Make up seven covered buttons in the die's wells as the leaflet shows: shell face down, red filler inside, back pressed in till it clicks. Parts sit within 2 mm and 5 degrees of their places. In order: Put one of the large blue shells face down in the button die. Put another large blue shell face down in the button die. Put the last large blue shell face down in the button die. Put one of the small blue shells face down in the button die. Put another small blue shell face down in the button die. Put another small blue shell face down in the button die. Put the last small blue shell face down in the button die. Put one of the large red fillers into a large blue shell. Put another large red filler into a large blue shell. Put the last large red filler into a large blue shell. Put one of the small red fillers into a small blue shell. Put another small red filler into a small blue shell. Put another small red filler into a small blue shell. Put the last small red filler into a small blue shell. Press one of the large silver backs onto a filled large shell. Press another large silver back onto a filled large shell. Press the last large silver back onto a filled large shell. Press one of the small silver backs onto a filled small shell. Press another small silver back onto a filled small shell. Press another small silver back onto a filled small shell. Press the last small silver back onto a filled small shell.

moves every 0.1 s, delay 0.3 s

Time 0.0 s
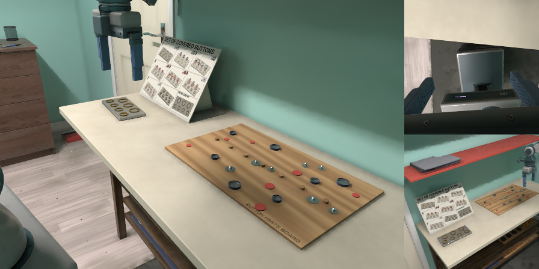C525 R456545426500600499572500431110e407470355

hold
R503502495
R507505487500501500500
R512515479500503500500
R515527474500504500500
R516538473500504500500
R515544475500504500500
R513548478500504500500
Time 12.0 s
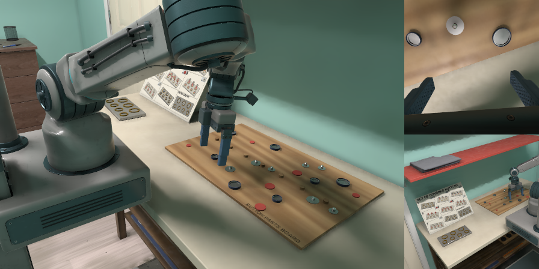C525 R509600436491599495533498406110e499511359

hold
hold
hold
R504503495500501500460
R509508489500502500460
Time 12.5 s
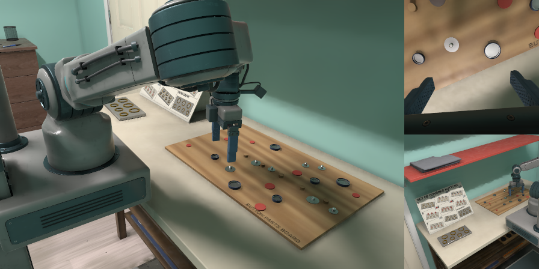C525 R515597435500600500526500403110e496515353

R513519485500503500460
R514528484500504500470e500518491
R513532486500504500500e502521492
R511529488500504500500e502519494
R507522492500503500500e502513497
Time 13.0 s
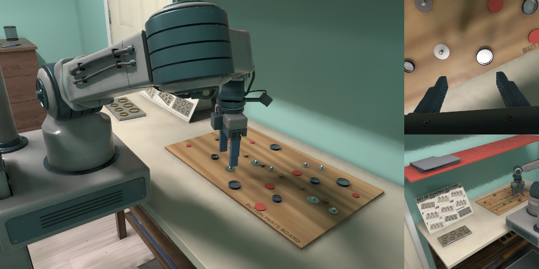C525 R519602430500600500523500403070e495517350

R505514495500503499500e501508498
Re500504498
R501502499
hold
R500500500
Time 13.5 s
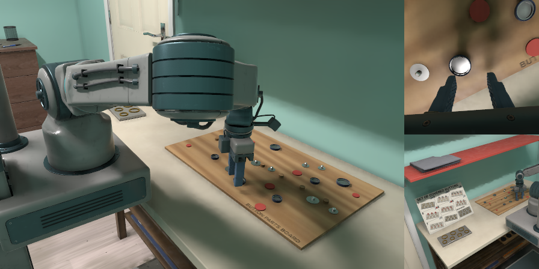C525 R523613426500600500517500402044e496525348

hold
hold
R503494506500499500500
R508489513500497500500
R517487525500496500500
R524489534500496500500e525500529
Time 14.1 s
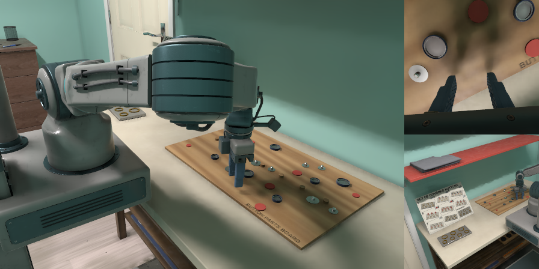C525 R523614426500600500517500401044e496526347

R528493540500496500500e529505535
R528497543500495500500e530508540
R529498544500495500500e528508541
R529499544500496500500e525509541
R530500543500496500500e522509541
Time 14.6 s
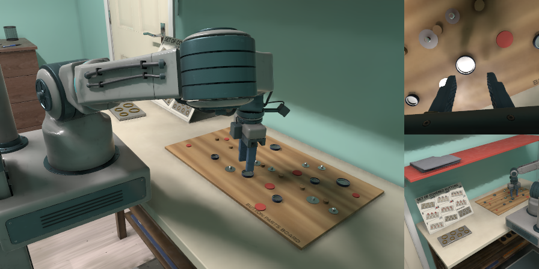C525 R531609436500600500522500402044e506525359

R530501543500495499500e520510543
R529504543500495499500e518512544
R528507542501495499500e516515544
R526509537501496499500
R522510531500496499500
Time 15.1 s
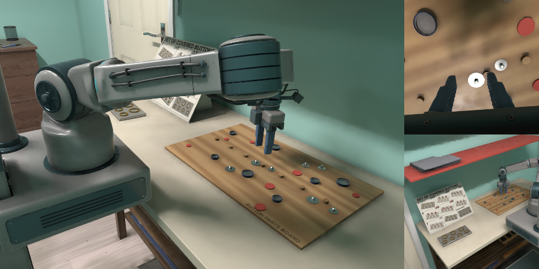C525 R548609461499600500531500405044e519530381

R516508522500497499500
R510505515500498500500
R505502506
R501501502
hold
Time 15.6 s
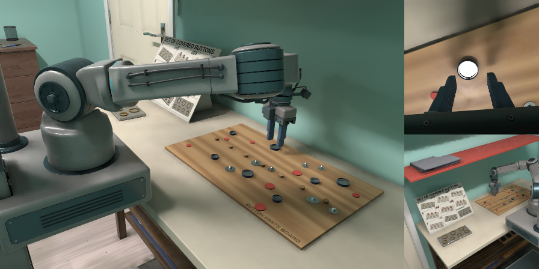C525 R560613478500600500538500407044e525536400

hold
R499501499
R498503498
R499508498e500507496
R500511499
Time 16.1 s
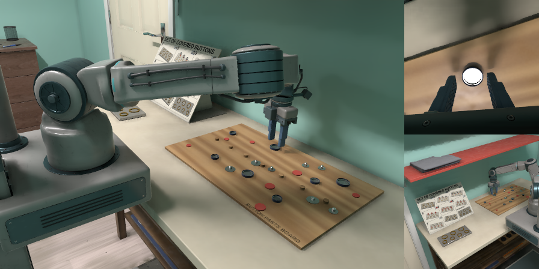C525 R561614480500600500538500408044e526536402

R500509500
hold
hold
hold
R500500500500500500487
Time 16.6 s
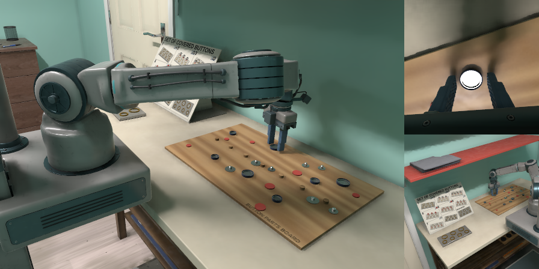C525 R561617479500600500538500408044e526539402

hold
hold
R500500500500500500496
R500496500
R500491500
R496484502500499500500
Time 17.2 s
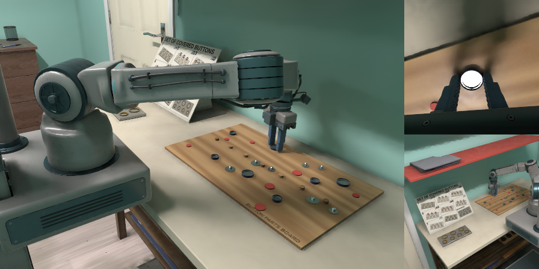C525 R561618479500600500538500408033e526539402

R489478506500497500500
R479477513500495500500e498487502
R467481520500494500500e499490507
R459487526500493500500e500492514
R454493529500492500500e500492519
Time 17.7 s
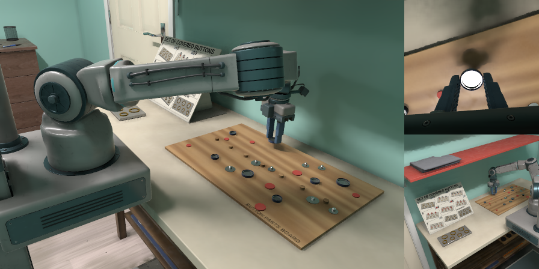C525 R558610481500600500541500409033e525535402

R452498531500492500500e500494522
R452500531500493500500e500497526
R452500532500493501500e500500529
R453500532500492501500e499500531
R453500532500492501500e498500532
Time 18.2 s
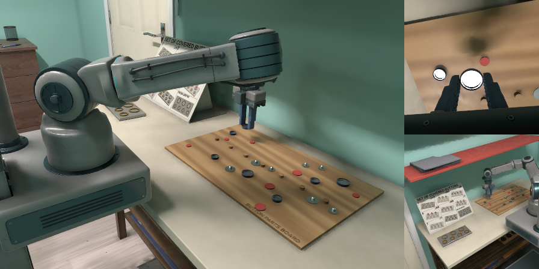C525 R537606495501600500552500415033e525530409

R453500532500493500500e496499535
R453500532500493500500e494500538
R453500532500493500500e492500539
R453500532501493500500e490501540
R453500533501492500500e488501541
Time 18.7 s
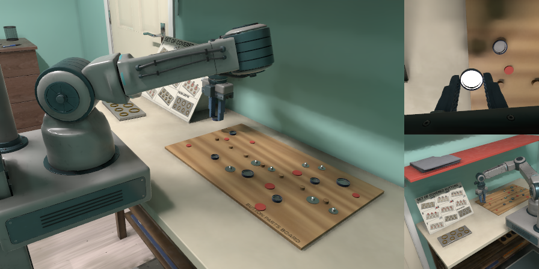C525 R513606512500600500563500422033e525530426

R454500533500492500500e486503542
R454500534500493501500e483503543
R454500534500493500500e480503543
R454499534500493500500e478504542
R454499534501492500500e475504542
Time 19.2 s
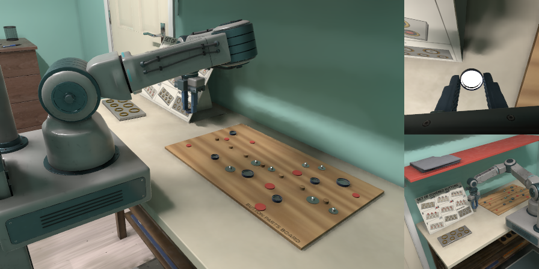C525 R489606530500600500573500432033e519530447

R454500534501492500500e473505540
R454500534501492500500e470506540
R454500534500493500500e467507539
R455499535500493500500e464505537
R455499535500493500500e461507536
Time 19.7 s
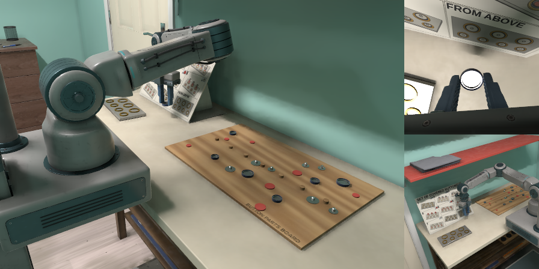C525 R466606548500600500581500442033e507532470

R455499535501493500500e459508534
R455500535501492500500e456509532
R456499536501492500500e451508531
R455499536501493500500e447509529
R457500534501493500500
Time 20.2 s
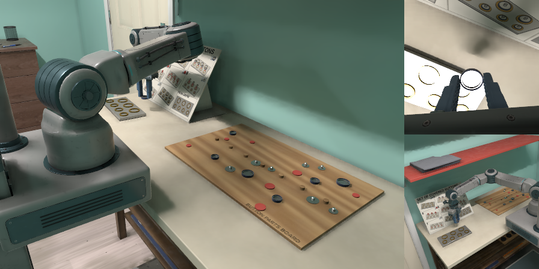C525 R443606567500600499588500453033e488536490

R461499532501493500500
R468499527501493500500
R476499520501495500500
R486501512
R495504506
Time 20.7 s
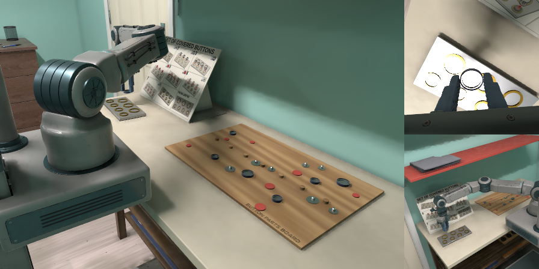C525 R422606585500600499594500465033e461540504

R499506502
R501505500
hold
hold
hold
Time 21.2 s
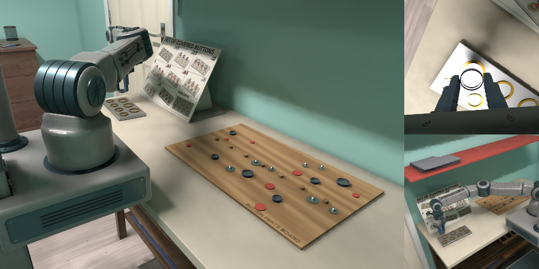C525 R417608589500600500595500468033e448543508

hold
R500512497
R500524494e508513500
R500523495e507513499
R500512498e502508501
R500505499
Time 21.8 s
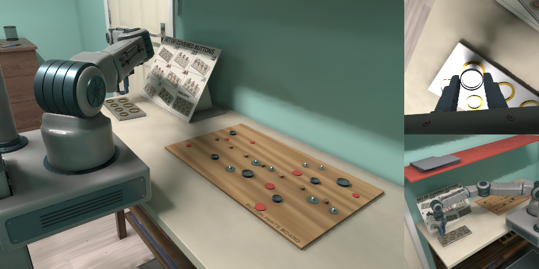C525 R417611588500600500595500468033e449543508

R500505500
hold
hold
hold
hold
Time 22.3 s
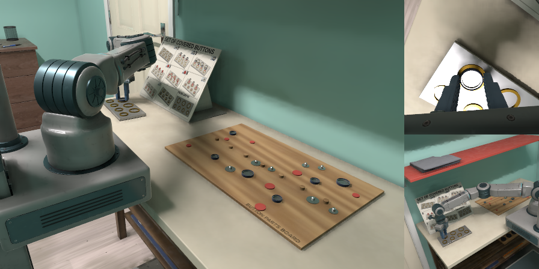C525 R417617588500600500595500468033e451548507

R500500499500500500514
R500500499500500500511
hold
hold
R500499500
R500494500
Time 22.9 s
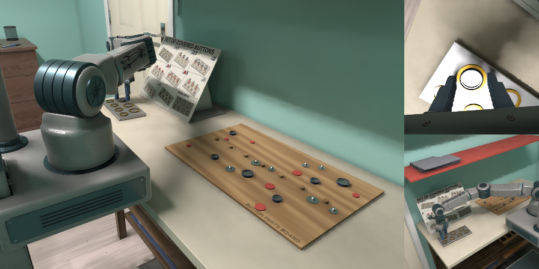C525 R416617587500600500595500468044e451548507

R501488498
R507483491500501500500
R516483481500503500500
R526486470500505500500e550487485
R533491462499506500500
R537495457499506500500
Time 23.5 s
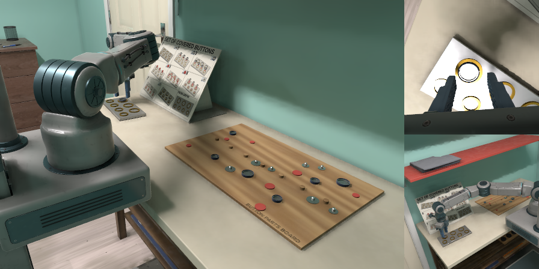C525 R418612585500600500594500467044e453545507

R538498454499507501500e557488469
R538500453500507501500e554491466
R539501453500507500500e549493465
R539501453499506500500e545491462
R539500453499506500500e542490459
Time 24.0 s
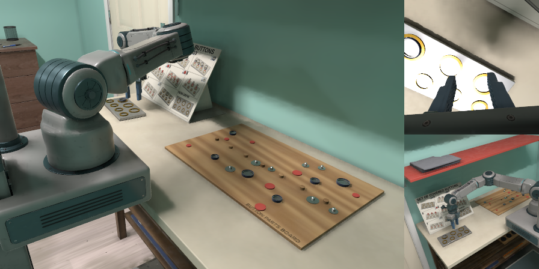C525 R435608564500600500590500457044e481537495

R539501453499507500500e539491457
R538500454499507500500e536492455
R538500454499507500500e533492453
R539500454499506500500e530493451
R539500454499506500500e527493449
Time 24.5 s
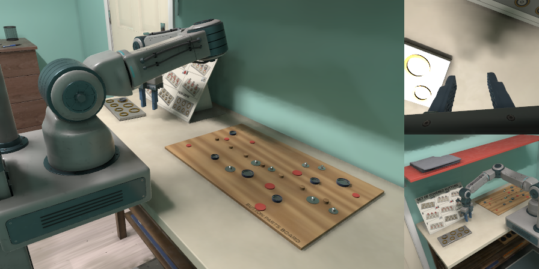C525 R454608540500600501585500447044e504533474

R539500454499507500500e524494447
R538500454499507500500e521494444
R538500454500506500500e518495441
R538501454500506500500e513495442
R538500454499507500500e509495442
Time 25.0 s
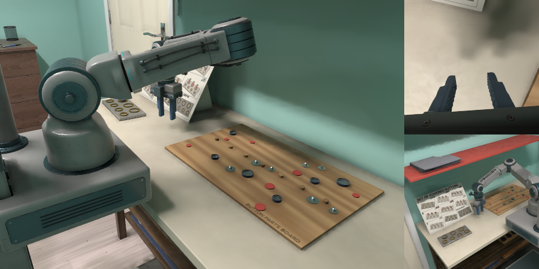C525 R473608516500600500578500437044e519529448

R538500454499507500500e505495440
R538500454499506500500e502496438
R538500454500506500500e497496440
R538500454500507500500e493497442
R538500454499507500500e490497443
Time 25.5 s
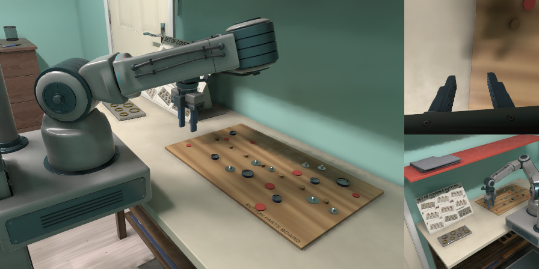C525 R492608492500600500570500429044e524527417

R538500454499506500500e487498446
R538500455499506500500e485500449
R538501455500507500500e482499452
R538504455500507500500e481501456
R537506455499506500500e482503462
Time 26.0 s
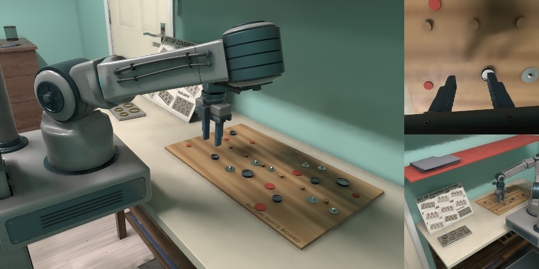C525 R511608468500600500562500421044e520525387

R533509460499506499500e484505467
R527511467500506499500e487506475
R520509476500505500500e491505483
R513506485500503500500e495504491
R506503493
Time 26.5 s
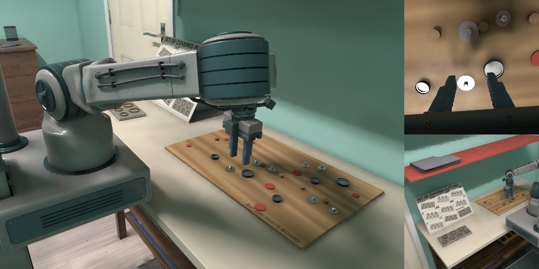C525 R529611445500600500552500415044e511527365

hold
hold
hold
R499502500
R498505500
R498508500500501500500
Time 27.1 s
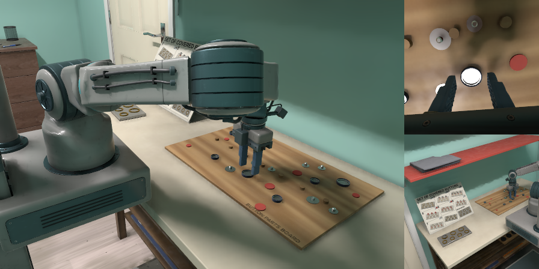C525 R533614439500600500549500413044e508528360

R499509500
hold
R500502500
hold
R500500500
